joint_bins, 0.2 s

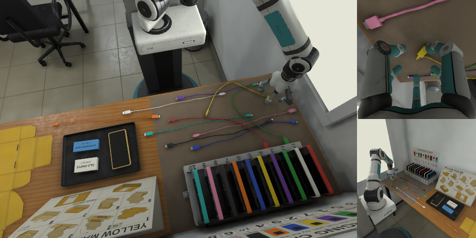R joints -47 44 84 9 51 -162, 461 474 856, -8 9 -99, -92 -40 3, 76, tips 0 -46 146, 43 -14 147, 27 37 146, -27 37 146, -43 -14 146. Torso joints 634. Base. Camera 808 -36 1599, -38 6 -92, 20 98 -2

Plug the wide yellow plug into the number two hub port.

128 131 128 128 125 128 123 128 128 128 128 128 128 128 128 128 128 128 128 128 128 128 128 128 128 128
